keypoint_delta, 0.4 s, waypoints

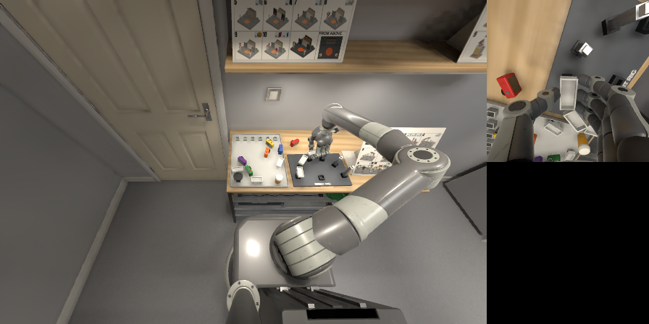R 428 791 597, 1 100 -4, 32 -4 -95, 26, tips 0 -25 175, 30 24 178, 0 24 178, -30 25 178. Base. Camera 897, 0 84 55, 100 0 0

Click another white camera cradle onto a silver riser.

R500504499499500505502500496t500498500i500503500m500503500r500502500 B500500500
